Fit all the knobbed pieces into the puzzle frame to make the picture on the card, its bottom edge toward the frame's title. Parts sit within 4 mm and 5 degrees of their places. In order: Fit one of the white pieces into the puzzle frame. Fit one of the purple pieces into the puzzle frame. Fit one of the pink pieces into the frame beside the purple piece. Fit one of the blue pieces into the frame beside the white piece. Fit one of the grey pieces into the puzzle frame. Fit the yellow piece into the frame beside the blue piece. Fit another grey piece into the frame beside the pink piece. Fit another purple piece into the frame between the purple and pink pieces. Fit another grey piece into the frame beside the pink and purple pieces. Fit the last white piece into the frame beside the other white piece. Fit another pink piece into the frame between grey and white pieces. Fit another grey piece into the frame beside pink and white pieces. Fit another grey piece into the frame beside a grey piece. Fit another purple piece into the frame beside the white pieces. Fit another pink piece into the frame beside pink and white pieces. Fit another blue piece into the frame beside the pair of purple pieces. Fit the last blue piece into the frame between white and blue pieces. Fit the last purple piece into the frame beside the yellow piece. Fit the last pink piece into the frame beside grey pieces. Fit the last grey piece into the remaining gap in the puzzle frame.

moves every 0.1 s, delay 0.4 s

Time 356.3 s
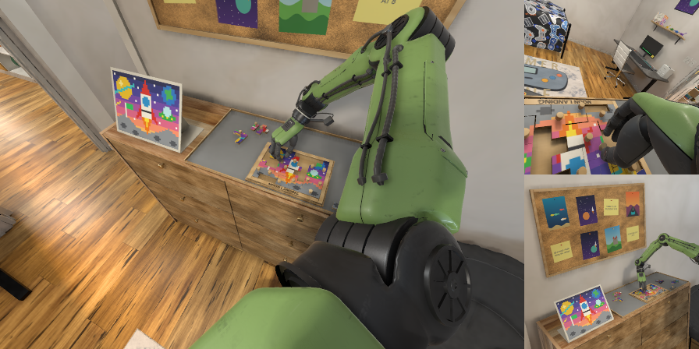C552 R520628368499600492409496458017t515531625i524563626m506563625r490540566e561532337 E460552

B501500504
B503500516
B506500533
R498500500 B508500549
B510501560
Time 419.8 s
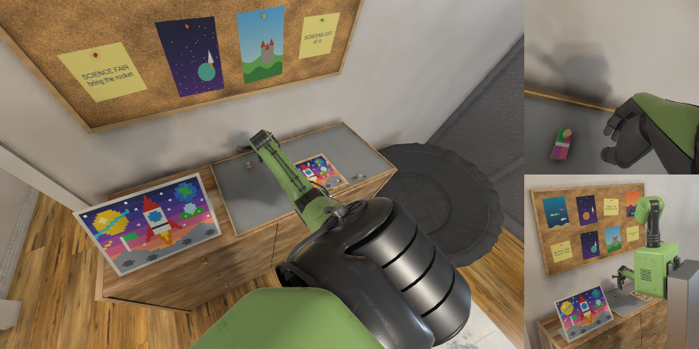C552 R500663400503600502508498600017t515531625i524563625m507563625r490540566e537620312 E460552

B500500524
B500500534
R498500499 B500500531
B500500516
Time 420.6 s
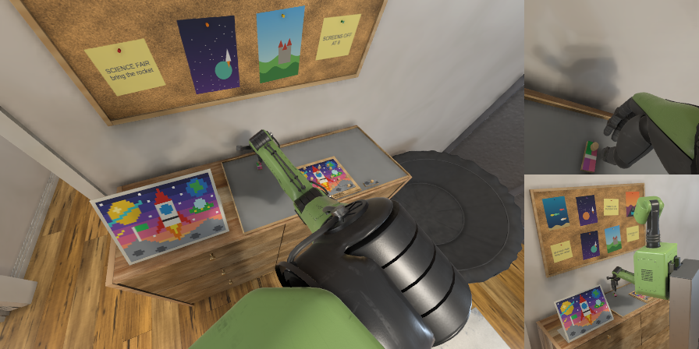C552 R500663400503600502507498600017t515531625i524563625m507563625r490540566e537620312 E460552

hold
R499506500
R500512500499500501500
R500515499
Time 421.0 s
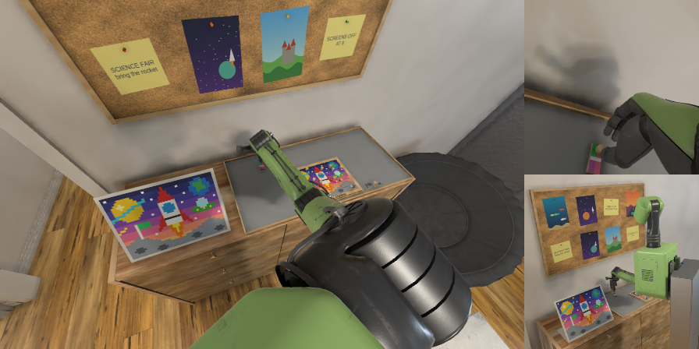C552 R500663400503600502507498600017t515531625i524563625m507563625r490540566e536620312 E460552

R500513500t500502500
R500510500t501505499i499499500m500499500r500500499
R499507500500500501500t500502500i500498500m500498500r499500500
Rt500503499i500499500r500500499
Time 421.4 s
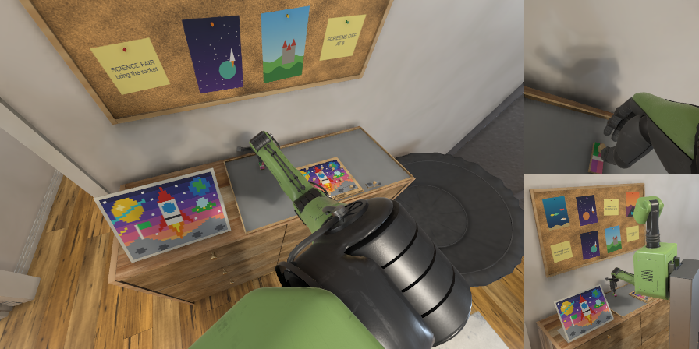C552 R500666400502600501507498600017t515531625i524563625m507563625r490540566e536620312 E460552

R500501499500500500500t500499500i500498500r500500501
hold
R500500500t500503500i500495500m500495500
Ri500495500
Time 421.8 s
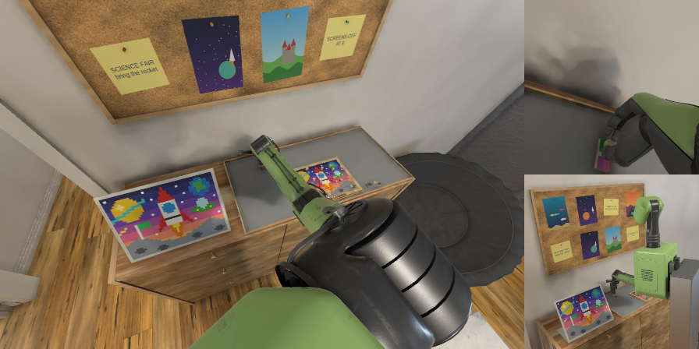C552 R500670400501600501507499600013t515534624i524562625m507562625r490540566e536621311 E460552

R500500500t500504500i500495500m500495500
Rt500499500i500495500m499500500
Ri500495500
Rt500502499i500499499m500498499
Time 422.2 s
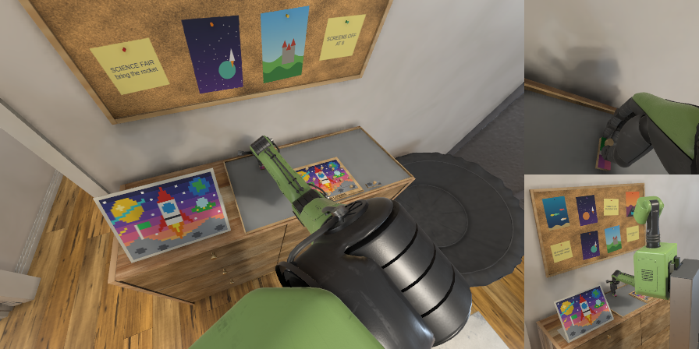C552 R499670400501600501507499600011t515534624i524560625m507560625r490540566e535621311 E460552

Rt500504499i499499499m500497499r500500498
Rr500500497
hold
Rr500501498
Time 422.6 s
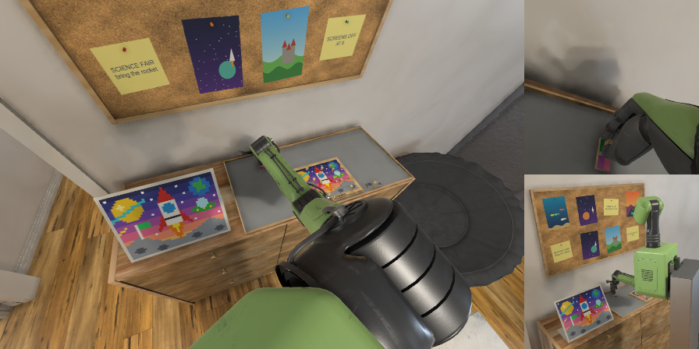C552 R500670400501600501507499600006t515535624i524554626m506558626r490540566e536621311 E460552

hold
hold
R500495500
R500488500501500499500
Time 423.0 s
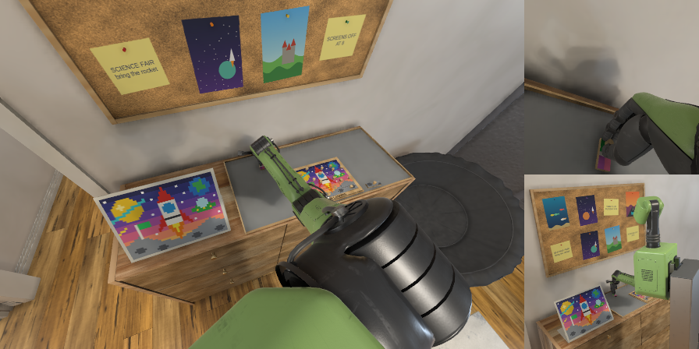C552 R500671400501600501507499600005t515536624i524554625m506557625r490540564e536621311 E460552

R500478500
R502472499501501498500
R512479494499509500500
R524492489498517502500
R533498484497523503500
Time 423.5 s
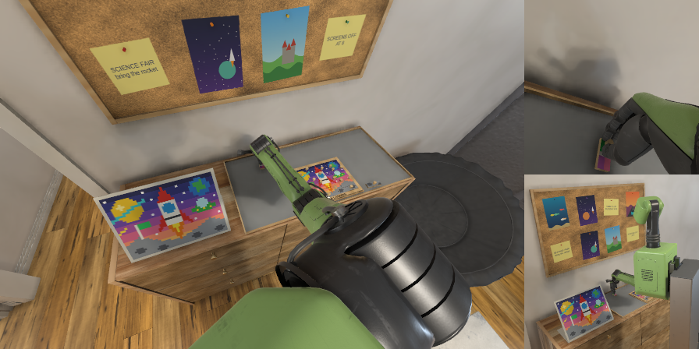C552 R500668400502600501507499600005t515536624i523554625m506557625r490541563e536620311 E460552

R536499482498527504500
R537499480498529503500
R535499479499529502500
R533499479500529501500
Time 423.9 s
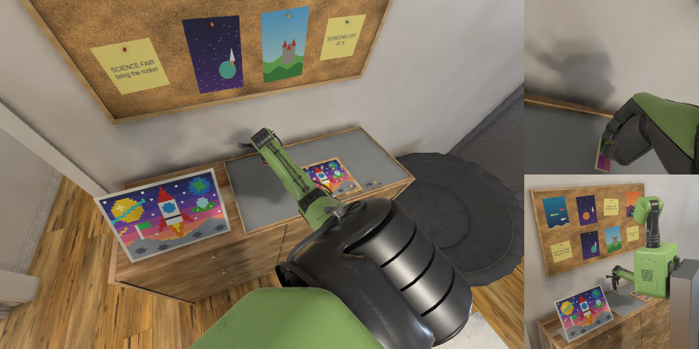C552 R505660398502600500519499598005t515536624i523554625m506557625r490541563e541620311 E460552

R532500478500529500500
R530500477501528500500
R528500477503528499500
R527500477504529499500
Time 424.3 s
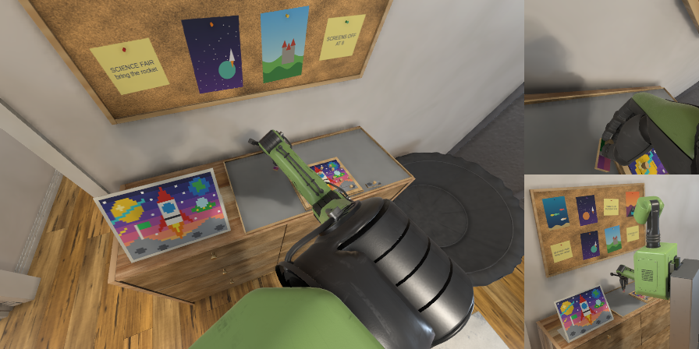C552 R519660389496600499557503582005t515536624i523554625m506557625r490541563e551619309 E460552

R524500477504528498500
R519500481504523498500
R514500486504517498500
R508500492502509499500
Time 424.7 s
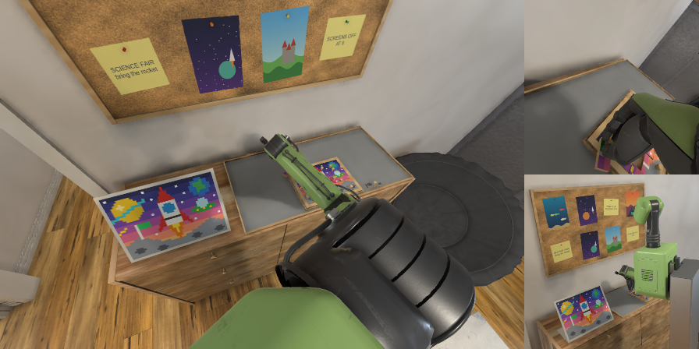C552 R532660380496600503586502552005t515536624i523554625m506557625r490541563e558619306 E460552

hold
hold
hold
B500500495
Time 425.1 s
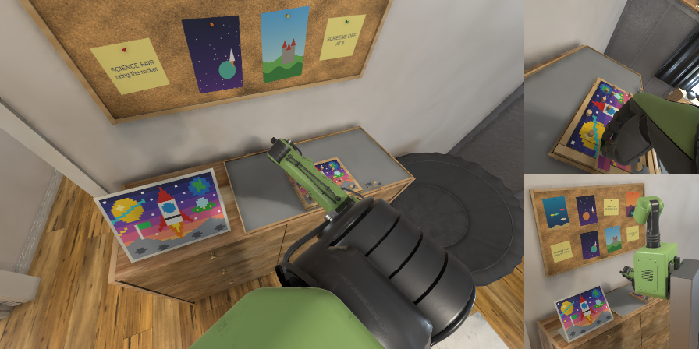C552 R541660372500599511598498520005t515536624i523554625m506557625r490541563e561619304 E460552

B500500483
B500500470
R501499499500500500500 B500500466
B500500476
R500500500
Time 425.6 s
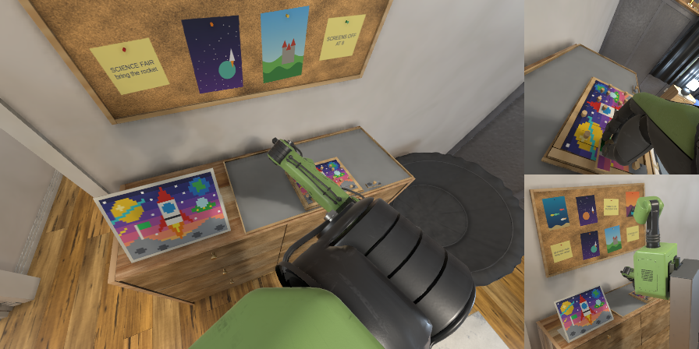C552 R542660371501599511598497517005t515536624i523554625m506557625r490541563e562619303 E460552

hold
hold
hold
hold
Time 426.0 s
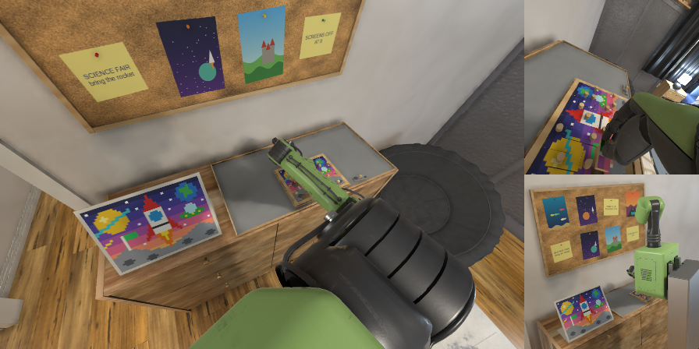C552 R541660371501599511598497517005t515536624i523554625m506557625r490541563e561619304 E460552

hold
R500503499497499500500
R499507499494498499500
R499511500493499499500
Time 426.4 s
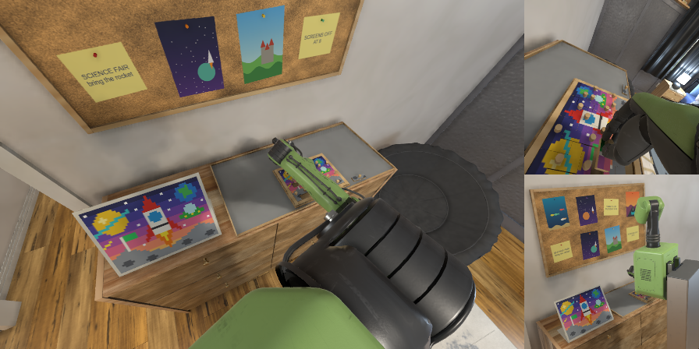C552 R542660371501599511598497517005t515536624i523554625m506557625r490541563e562619303 E460552

R500513501494500500500
R501512501496500500500
R500509501
R500504500
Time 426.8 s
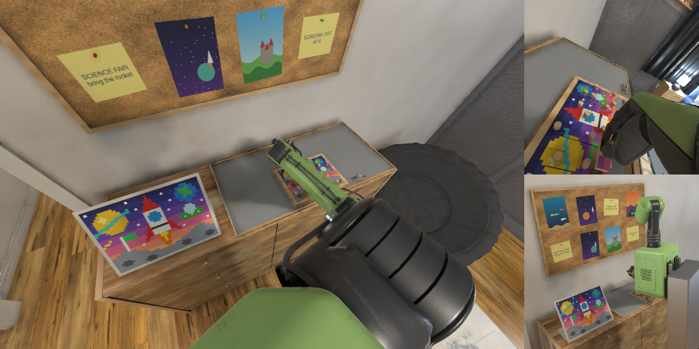C552 R542661371501600507598497519005t515536624i523554625m506557625r490541563e561619304 E460552

hold
hold
R500503500500500500500
R499506500
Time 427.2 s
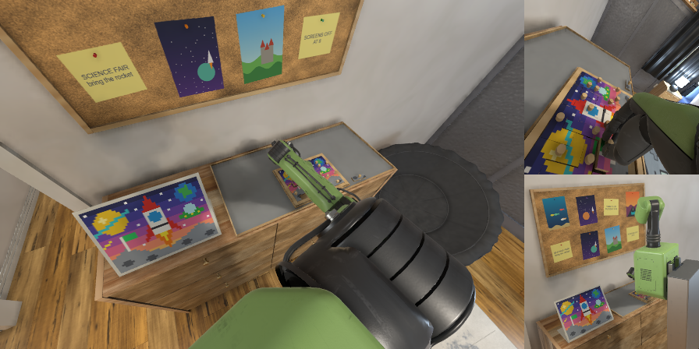C552 R542666371501600500598499519005t515536624i523554625m506557625r490541563e558620305 E460552

R499505499500500501500
R499503499
R500503499
R500503500
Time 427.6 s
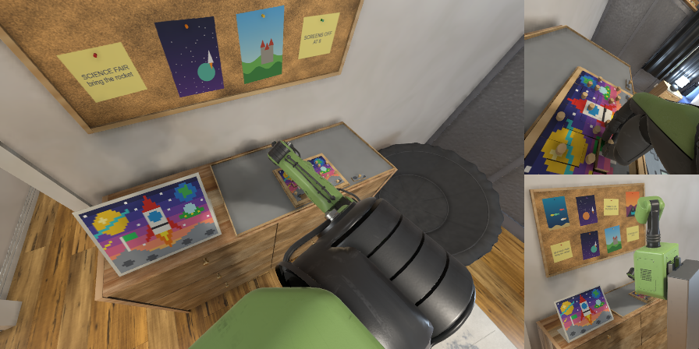C552 R542667371501600500598499519005t515536624i523554625m506557625r490541563e558620305 E460552

hold
hold
hold
R500500500500499500500
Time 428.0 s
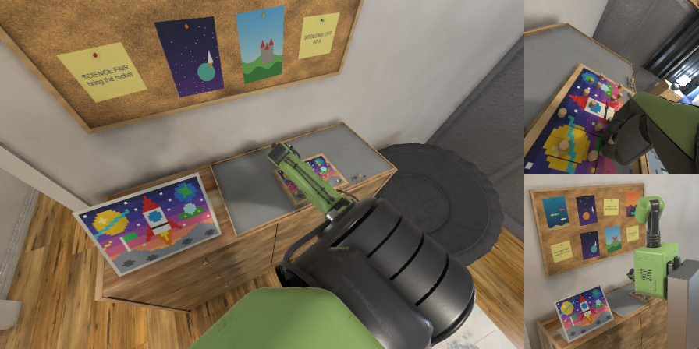C552 R542669371500600500598500519005t515536624i523554625m506557625r490541563e557620304 E460552

R499500500t499502500
R499500500500499500500t500501500i500499500m500499500
Rt500499500i500501500m500501500
Rt500498500i500502500m500502500
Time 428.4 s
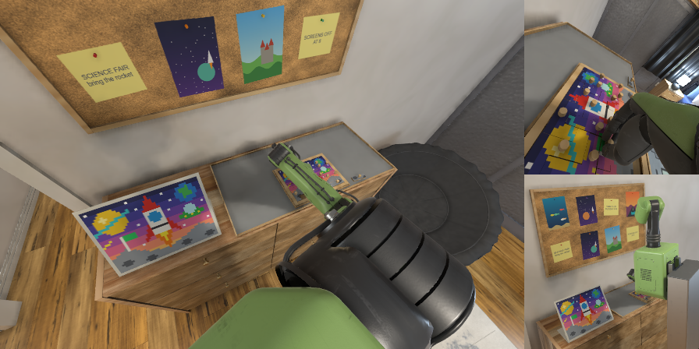C552 R542669371500600500598500519005t515536624i523554625m506557625r490541563e557620304 E460552

Rt500497500i500504500m500503500
Ri500503500
Rt500499500i500504500m500502500r500500501
Ri500503500r500499502
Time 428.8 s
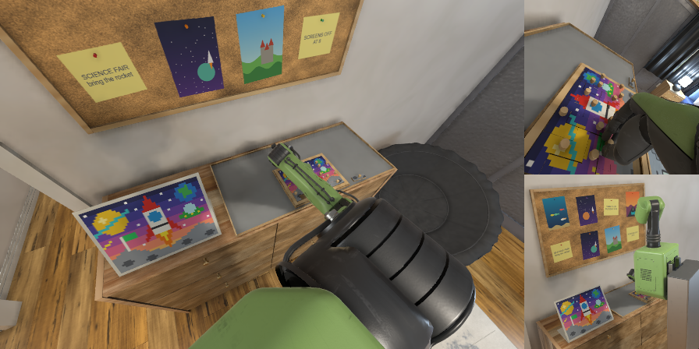C552 R541669371500600500598500520006t515535624i524555625m506558626r490541563e557621304 E460552

Rr500499502
Rr500499502
R500497500
R500487500501500499500r500500501
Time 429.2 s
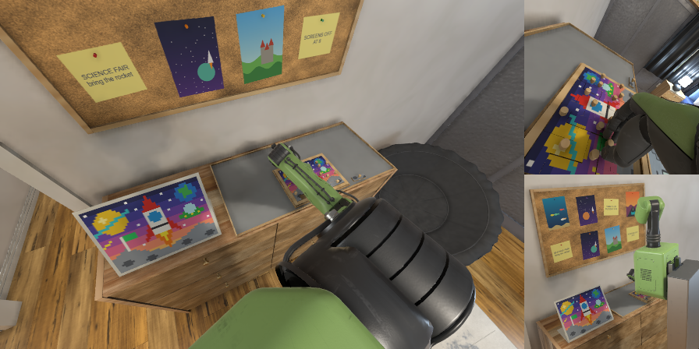C552 R541669371500600500598500520012t515533624i524559625m506561626r490541563e557621304 E460552

R501479503501500498500t500498500i500503500m500502500
R507484516501500498500
R515494533500499499500m500502500
R524500545499498499500
R530501550499497500500
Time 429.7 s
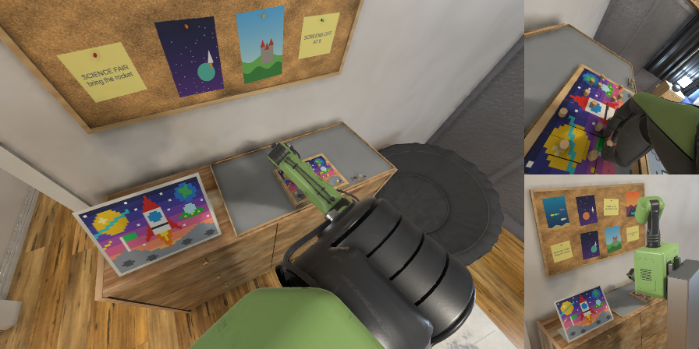C552 R541667371501600501598499520013t515533624i524560625m506561626r490540566e558620304 E460552

R536500549500496500500
R539499544500496500500
R535498534500496501500
R527498524500496501500
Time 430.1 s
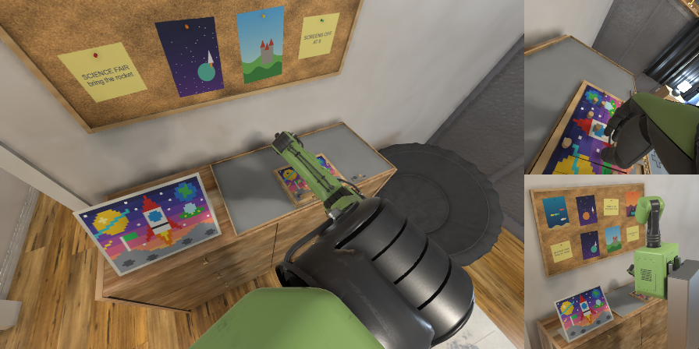C552 R548663383503600501598497522017t515531624i524563625m506563626r490540566e556615312 E460552

R516499512
hold
R500499500
hold
